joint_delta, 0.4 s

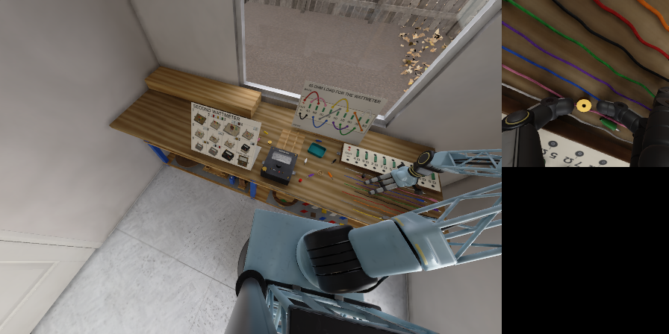R joints 67 58 28 99 -43 36 -120, 530 -484 767, 0 2 -100, -29 96 2, 35, tips 0 -30 158, 30 123 159, 0 28 160, -30 125 157. Torso joints 529. Base. Camera 5 216 1663, 48 10 -87, 20 -98 0

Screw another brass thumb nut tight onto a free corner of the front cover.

R498503498498499498501495t500504500i500502498m500497500r500500501 B500500500
